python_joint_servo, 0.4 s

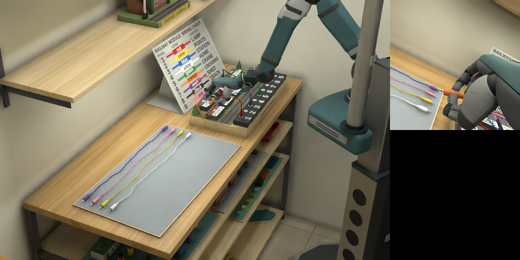R joints -40 32 130 -42 20, 463 370 984, 18 42 -89, 86 37 35, 1, tips 18 34 106, 19 56 108, 7 45 63. Torso joints 697. Base. Camera -1200 1541 2102, 71 -47 -52, -55 -84 0
arm.servo_j([-0.695, 0.555, 2.267, -0.728, 0.348])
arm.gripper.move(0.001)
arm.move_thumb(0.018, 0.034, 0.106)
arm.move_index(0.019, 0.056, 0.108)
arm.move_middle(0.007, 0.045, 0.063)
torso.move(0.697)
base.move(0.000, 0.000, 0.000)

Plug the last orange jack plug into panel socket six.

arm.servo_j([-0.535, 0.398, 2.368, -0.678, -0.172])
arm.gripper.move(0.000)
arm.move_thumb(0.018, 0.041, 0.103)
arm.move_index(0.020, 0.049, 0.104)
